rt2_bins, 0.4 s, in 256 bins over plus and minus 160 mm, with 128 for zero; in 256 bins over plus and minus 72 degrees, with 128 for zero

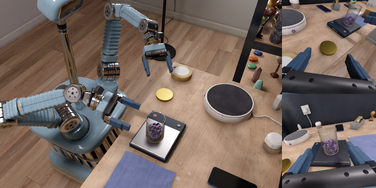R 482 -269 985, 97 14 -20, 14 -99 -1, 94. L 452 41 953, 58 -66 -48, -75 -66 0, 94. Camera 804 -837 1743, -32 63 -70, 89 46 1

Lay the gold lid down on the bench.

1 128 128 128 128 128 128 0 128 128 128 128 128 128 0
